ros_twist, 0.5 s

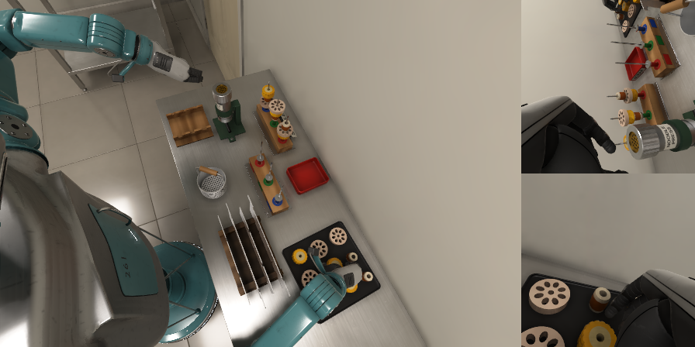R 573 -290 38, 16 27 -95, 86 -51 0, 37, tips 15 11 124, 15 82 125, 6 44 74. L 474 349 272, 58 32 -74, -50 87 -1, 14, tips 15 -26 125, 16 -67 126, 6 -44 74. Base. Camera 317 -204 822, 26 32 -91, 84 -53 5

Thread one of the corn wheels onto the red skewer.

right_twist: {linear: {x: 0.000, y: -0.002, z: -0.020}, angular: {x: 0.00, y: 0.00, z: 0.00}}
right_gripper: {position: 0.036}
right_thumb: {thumb_x: 0.000, thumb_y: 0.004, thumb_z: 0.000}
right_index: {index_x: 0.000, index_y: -0.003, index_z: 0.000}
right_middle: {middle_x: 0.000, middle_y: 0.000, middle_z: 0.000}
left_twist: {linear: {x: 0.000, y: 0.000, z: 0.000}, angular: {x: 0.00, y: 0.00, z: 0.00}}
left_gripper: {position: 0.014}
left_thumb: {thumb_x: 0.000, thumb_y: 0.000, thumb_z: 0.000}
left_index: {index_x: 0.000, index_y: 0.000, index_z: 0.000}
left_middle: {middle_x: 0.000, middle_y: 0.000, middle_z: 0.000}
cmd_vel: {linear: {x: 0.000, y: 0.000}, angular: {z: 0.000}}
